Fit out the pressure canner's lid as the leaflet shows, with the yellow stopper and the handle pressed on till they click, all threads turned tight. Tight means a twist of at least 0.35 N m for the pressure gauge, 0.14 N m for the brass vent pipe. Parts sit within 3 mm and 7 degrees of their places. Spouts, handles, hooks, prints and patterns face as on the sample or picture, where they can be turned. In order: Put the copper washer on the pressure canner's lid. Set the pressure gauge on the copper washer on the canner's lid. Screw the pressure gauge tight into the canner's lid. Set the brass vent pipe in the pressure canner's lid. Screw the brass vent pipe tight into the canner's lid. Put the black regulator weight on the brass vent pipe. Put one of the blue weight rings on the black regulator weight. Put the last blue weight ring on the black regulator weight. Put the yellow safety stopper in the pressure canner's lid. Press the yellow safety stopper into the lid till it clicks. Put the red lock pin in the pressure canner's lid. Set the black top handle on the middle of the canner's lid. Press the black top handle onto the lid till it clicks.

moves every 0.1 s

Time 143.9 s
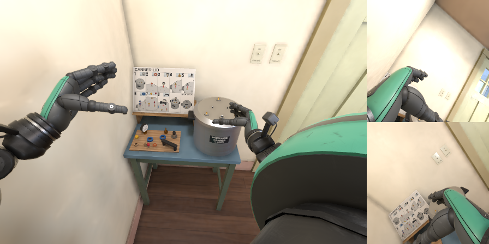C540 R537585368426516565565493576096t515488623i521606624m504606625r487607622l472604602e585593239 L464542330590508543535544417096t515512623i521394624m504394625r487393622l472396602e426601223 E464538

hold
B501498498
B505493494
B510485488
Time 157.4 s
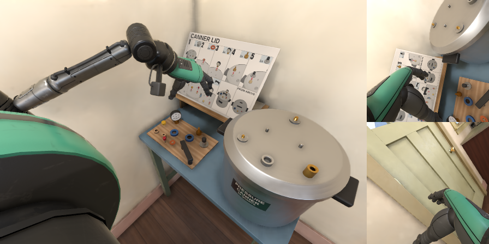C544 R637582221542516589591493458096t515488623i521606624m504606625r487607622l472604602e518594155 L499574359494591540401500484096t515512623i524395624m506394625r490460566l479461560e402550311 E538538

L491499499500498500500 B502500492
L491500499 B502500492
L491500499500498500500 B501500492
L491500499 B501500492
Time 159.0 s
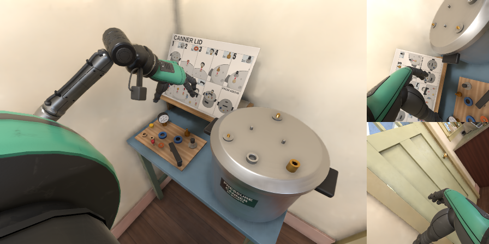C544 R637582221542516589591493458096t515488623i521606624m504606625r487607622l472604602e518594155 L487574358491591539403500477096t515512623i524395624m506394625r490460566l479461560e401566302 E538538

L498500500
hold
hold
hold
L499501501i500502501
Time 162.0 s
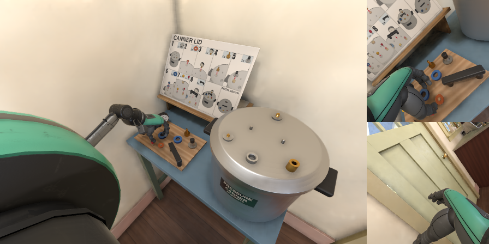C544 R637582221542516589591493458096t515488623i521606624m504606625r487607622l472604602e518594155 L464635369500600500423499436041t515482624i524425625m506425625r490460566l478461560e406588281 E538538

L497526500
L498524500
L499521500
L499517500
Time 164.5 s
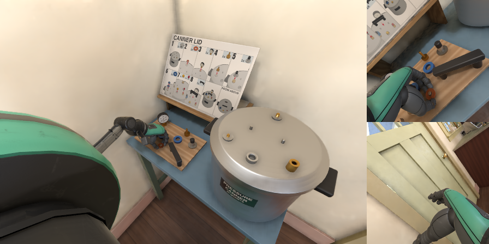C544 R637582221542516589591493458096t515488623i521606624m504606625r487607622l472604602e518594155 L463647369499600500423499436020t515472624i524436625m506438625r490460563l479461557e409590280 E538538

L500494500i499506499r500500497
L500491500l500500498
L500487500m500507497r500500497l500500498
L500481500
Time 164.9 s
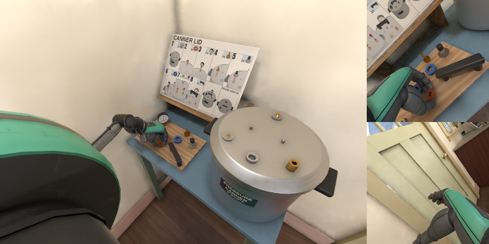C544 R637582221542516589591493458096t515488623i521606624m504606625r487607622l472604602e518594155 L463643368500600500423500436020t515472625i524436626m506438626r490460560l479461554e408590280 E538538

L501472499500502500500r500499497l500499498
L503461499500505500500
L506453498500509500500
L510448497500511500500r500499499l500499498
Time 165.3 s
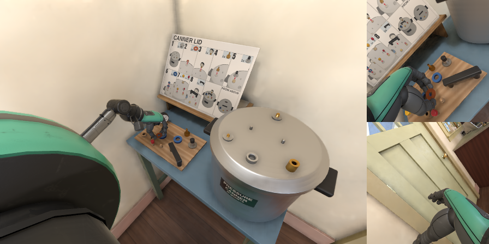C544 R637582221542516589591493458096t515488623i521606624m504606625r487607622l472604602e518594155 L465626368500600500417500444020t516473625i524437625m506438626r490459558l479460553e405586282 E538538

L514446496500513500500
L519446495499514500500
L524449493499514500500r499499499l500499499
L530452492500514500500
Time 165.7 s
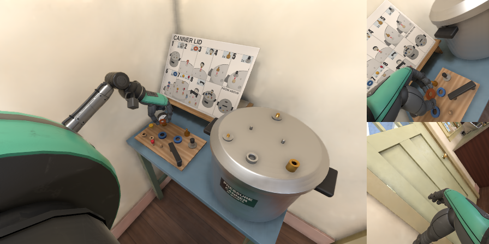C544 R637582221542516589591493458096t515488623i521606624m504606625r487607622l472604602e518594155 L473605365499600500408499461020t516473625i524437625m506438626r490458557l478458551e403579292 E538538

L534455491500515500500
L538458490500516499500
L541462489499516499500
L543466488499515499500
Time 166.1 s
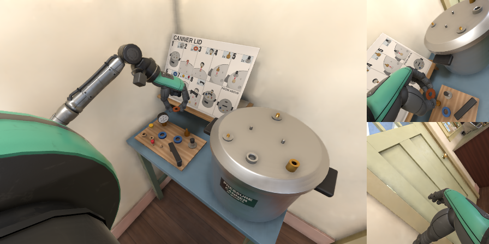C544 R637582221542516589591493458096t515488623i521606624m504606625r487607622l472604602e518594155 L490588361499600500402499482020t516473625i524437625m506438626r490458556l478458551e406569306 E538538

L545470487500515500500
L548473487500516499500e535495531
L551476487500516499500e546506529
L553479486500516499500
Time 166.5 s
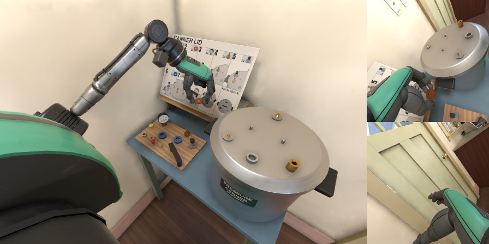C544 R637582221542516589591493458096t515488623i521606624m504606625r487607622l472604602e518594155 L510577355499600500400499505020t516473625i524437625m506438626r490458556l478458551e420565319 E538538

L553483486500515499500
L554485486500515499500
L554488486500515499500
L555491485500515499500
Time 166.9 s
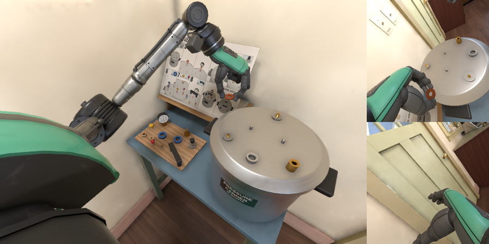C544 R637582221542516589591493458096t515488623i521606624m504606625r487607622l472604602e518594155 L532571349500600500404500527020t516473625i524437625m506438626r490458556l478458551e443566327 E538538

L554495485500514499500
L553499486500513499500
L549502487500511499500
L543506488500509499500
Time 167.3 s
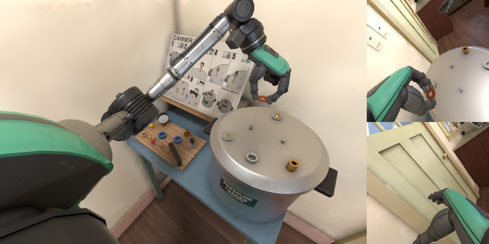C544 R637582221542516589591494458096t515488623i521606624m504606625r487607622l472604602e517594155 L553571343500600500410500544020t516473625i524437625m506438626r490458556l478458551e465563328 E538538

L536510490500507499500
L528514492501506500500
L519516495501504500500
L509517498500502499500
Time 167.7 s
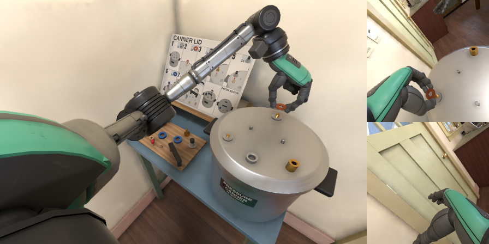C544 R637582221542516589591494458096t515488623i521606624m504606625r487607622l472604602e517594155 L564577340499600500414499551020t516473625i524437625m506438626r490458556l478458551e475562326 E538538

L502514500
hold
hold
hold
hold
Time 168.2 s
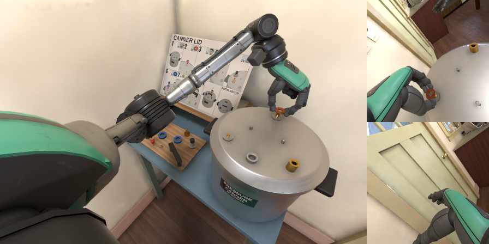C544 R637582221542516589591493458096t515488623i521606624m504606625r487607622l472604602e518594155 L564580340500600500414500551020t516473625i524437625m506438626r490458556l478458551e475564326 E538538

L500503501
L499506501499500500500
L499508500t499487497m500506498r500499499
L499507500
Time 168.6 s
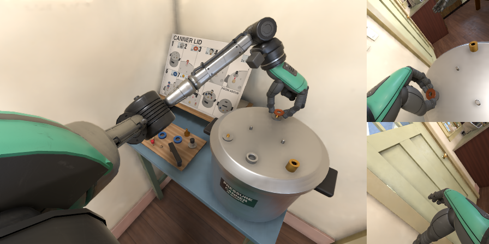C544 R637582221542516589591493458096t515488623i521606624m504606625r487607622l472604602e518594155 L564582340500600499414501551020t515473625i524437625m506438626r490458556l478458551e475565325 E538538

L500507500
L500507500
hold
hold
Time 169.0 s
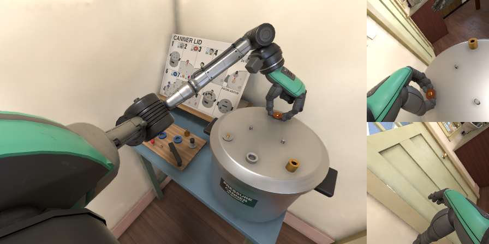C544 R637582221542516589591493458096t515488623i521606624m504606625r487607622l472604602e518594155 L564585341500600499414501551020t514472625i524437625m506438626r490457556l478458550e474566325 E538538

L500502500
L500503500t502488497m500507497
L500504500
L500505500
hold
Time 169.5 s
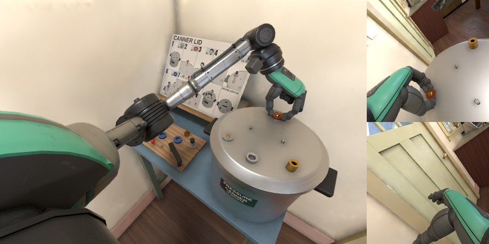C544 R637582221542516589591493458096t515488623i521606624m504606625r487607622l472604602e518594155 L564585341500600499414501551020t514473624i524437625m506438626r490457556l478458550e474566325 E538538

hold
L500503500499499500500t501494499i500503499m500504499
L500501500t499500500i500501500m500500501
L500500500500498499500t500501500i500499500m500499500
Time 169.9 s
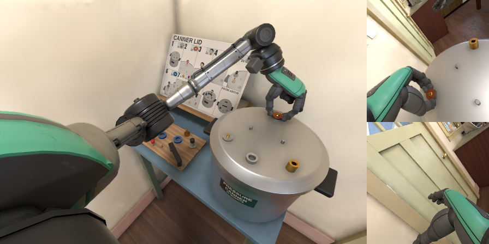C544 R637582221542516589591493458096t515488623i521606624m504606625r487607622l472604602e518594155 L564584340500600499413501550022t514474625i524436626m506438626r490457556l478458550e474566325 E538538

Lt500501500i500498500m500498500
L500501501500498500500t500502500i500497500m500497500
L500500501t500503500i500497500m500497500
L500495500t500509500i500492500m500489500r500501504l500502503
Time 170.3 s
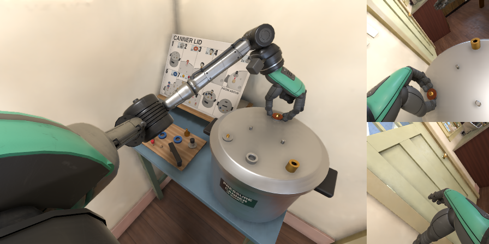C544 R637582221542516589591493458096t515488623i521606624m504606625r487607622l472604602e518594155 L564584341500600499412501548027t514476625i524433626m506435626r490457556l478458550e473567325 E538538

L500490500t500510500m500488499r500501503l500501503
L500487500t501505500m500492499r500502507l501502506
L500488499t501500500m500498500r500501504l501501503
L499493499t500497500m500501500l501502504
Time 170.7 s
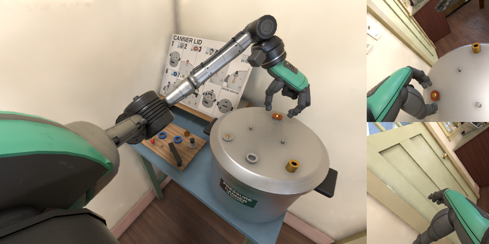C544 R637582221542516589591493458096t515488623i521606624m504606625r487607622l472604602e518594155 L564580340501600499412501548041t515482625i524427626m507425626r490459562l478460556e474565326 E538538

Lt500498500r500500502l501501503
Lr500500502
Lr500500502
Lr500500502l500500501
Lt500503501i499495501m499505498r500500501
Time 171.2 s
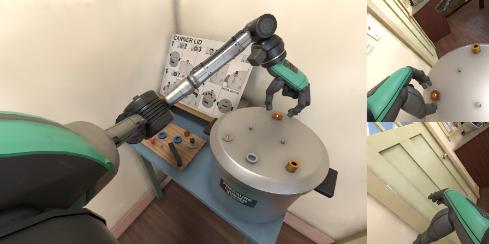C544 R637582221542516589591493458096t515488623i521606624m504606625r487607622l472604602e518594155 L564580340500600499412501548039t515481625i524426626m506426625r490459565l479461559e474565326 E538538

Lt500512502i497484502m499517487
Lt500523500i494475500m499529467r500500501
Lt500527498i493474497m500525458
Lt500521497i494483496m501513464
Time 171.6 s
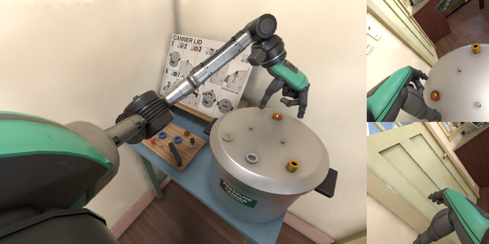C544 R637582221542516589591493458096t515488623i521606624m504606625r487607622l472604602e518594155 L564580340500600499412501548062t515505625i518399625m505456588r490459566l479461559e474565326 E538538

Lm501503484
Lm501501494
Lm500500496
hold
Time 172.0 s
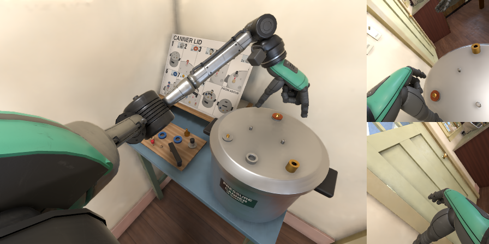C544 R637582221542516589591493458096t515488623i521606624m504606625r487607622l472604602e518594155 L564580340500600499412501548071t515512623i515395624m506457576r490459566l479461559e474565326 E538538

hold
hold
hold
L494491504500499500500t500491502i500510502
L486483509500498500500t500485502i500511502
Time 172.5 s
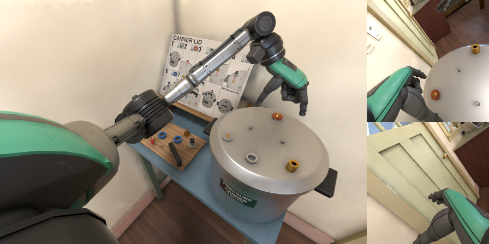C544 R637582221542516589591494458096t515488623i521606624m504606625r487607622l472604602e517594155 L562577341500600499412501547065t515508624i515400625m506456574r490459566l479461559e474564326 E538538

L472483517501495499500t500485501
L461490523502493499500t500495500i500506500
L453496527502491499500t500498500i500505500
L451499528502490500500t500499500
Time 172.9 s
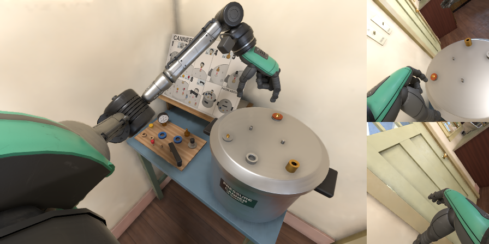C544 R637582221542516589591493458096t515488623i521606624m504606625r487607622l472604602e518594154 L546574351502600502407501537051t515499625i515409625m506456574r490459566l479461559e462564328 E538538

L451503529502489500500t500494500
L452505529502489500500t500499500
L452507529503489500500t500499500i500503500
L452508529503489500500t500501500i500501500e458498494
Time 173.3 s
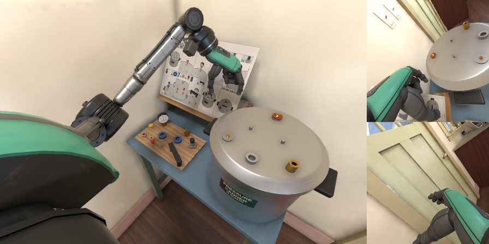C544 R637582221542516589591493458096t515488623i521606624m504606625r487607622l472604602e518594154 L526576364502600506402501522047t515496625i515411626m506456574r490459566l479461559e444566327 E538538

L453510529503488500500e459496492
L453512529503488500500
L454514528503488500500
L454516528503488500500
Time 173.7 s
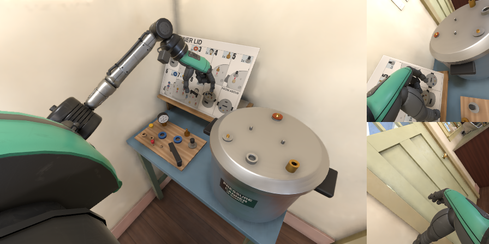C544 R637582221542516589591493458096t515488623i521606624m504606625r487607622l472604602e518594155 L506581376501599510400501505047t515496625i515411626m506456574r490459566l479461559e428564323 E538538

L455518528503488500500
L455520527503488501500
L457523527503488501500
L458525527503488501500
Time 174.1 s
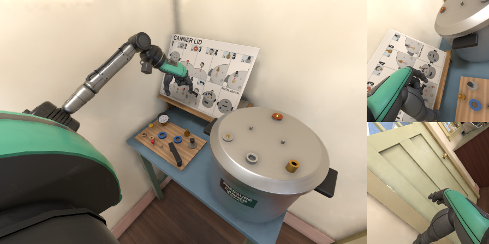C544 R637582221542516589591493458096t515488623i521606624m504606625r487607622l472604602e518594155 L488590388498599514401500487047t515496625i515411626m506456574r490459566l479461559e416563318 E538538

L460528525503489501500
L461531524503489501500
L465536522503489501500
L470538520503490501500
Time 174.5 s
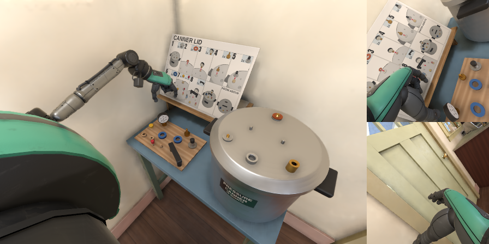C544 R637582221542516589591493458096t515488623i521606624m504606625r487607622l472604602e518594155 L472604398495598518404500472047t515496625i515411626m506456574r490459566l479461559e411564313 E538538

L477539516502492501500
L483537512502493501500
L489534508501494501500
L494530505501496501500
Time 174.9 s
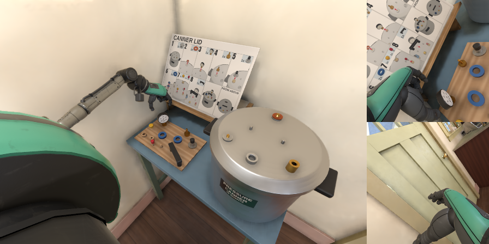C544 R637582221542516589591493458096t515488623i521606624m504606625r487607622l472604602e518594155 L465619403492598519407500463047t515496625i515411626m506456574r490459566l479461559e412568311 E538538

L498524503
L500519501501499500500
L500510501
hold
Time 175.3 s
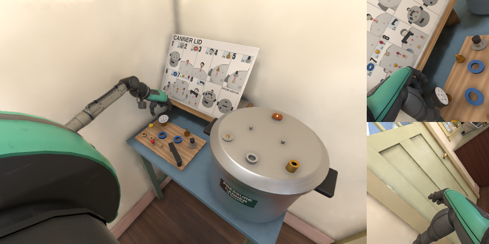C544 R637582221542516589591493458096t515488623i521606624m504606625r487607622l472604602e518594155 L464626404492598520408500462047t515496625i515411626m506456574r490459566l479461559e414572311 E538538

hold
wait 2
L500505500
L499511501
L499514502
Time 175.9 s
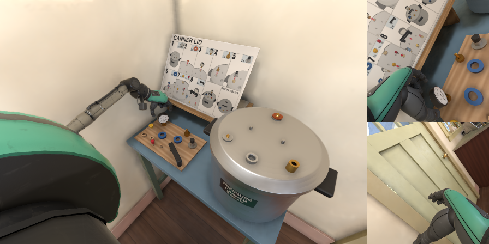C544 R637582221542516589591493458096t515488623i521606624m504606625r487607622l472604602e518594155 L464628404492598520408500462047t515496625i515411626m506456574r490459566l479461559e414573311 E538538

L500513502
L500514501
L500513501500500501500
L499511501
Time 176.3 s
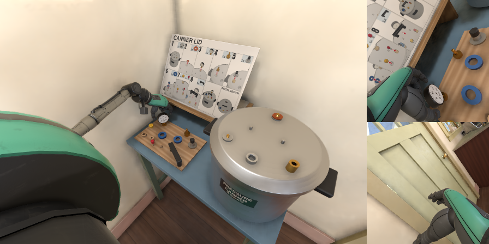C544 R637582221542516589591493458096t515488623i521606624m504606625r487607622l472604602e518594155 L464634404491598520408499462047t515496625i515411626m506456574r490459566l479461559e417575311 E538538

L500508501
hold
hold
hold
Lt500497500i500504500
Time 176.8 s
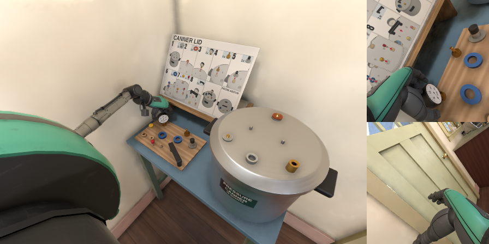C544 R637582221542516589591493458096t515488623i521606624m504606625r487607622l472604602e518594155 L464636405491598520408499462047t515496625i515411626m506456574r490459566l479461559e418576311 E538538

hold
Lt500497500i500504500
Lt500497500i500504500
Lt500497500i500505500
Lt500497500
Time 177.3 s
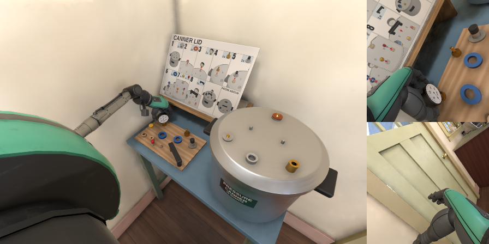C544 R637582221542516589591493458096t515488623i521606624m504606625r487607622l472604602e518594155 L464636405491598520408499462040t515492625i515417626m506456574r490459566l479461559e418576311 E538538

Lt500497500i500505500
Lt500497500i500505500
Lt500497500
Lt500498500
Lt501490499i501510499m500500498r500500498l500499499
Lt501482498i501517497m500500497r500500497l501500497
L500496500t501480497i501520496m500500497
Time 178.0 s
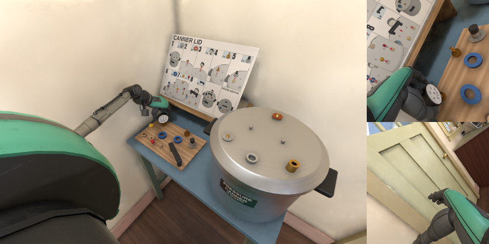C544 R637582221542516589591493458096t515488623i521606624m504606625r487607622l472604602e518594155 L464636405491598520408499462034t515488624i515422626m506456572r490459564l479461558e418576311 E538538

L500489499t501478497i502522496m500500497r500500497l501499497
L502477497m500500497r500500497l501499497
L504466495500501500500m500500497e486484501
L509457492m500500497r500500497l500500498
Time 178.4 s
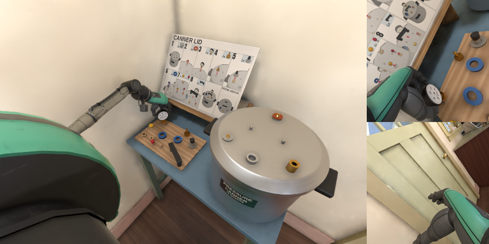C544 R637582221542516589591493458096t515488623i521606624m504606625r487607622l472604602e518594154 L465628404491598520407499462033t515488625i515423626m506456569r490459561l479460554e414572311 E538538

L517454487500502500500
L524453484m500500497r500499497l500500498
L528455481499502500500
L531458479499502500500m500500497r500499498l500499498
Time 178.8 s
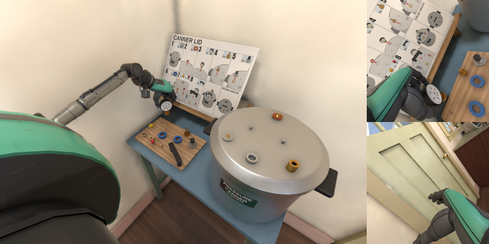C544 R637582221542516589591493458096t515488623i521606624m504606625r487607622l472604602e518594155 L474609397491598520407499464033t515488625i515423626m506456566r490459558l479460552e410565312 E538538

L534461478500503500500
L535462477500503500500
L537463476m500499499r499499499l500499500
L538466476499502500500
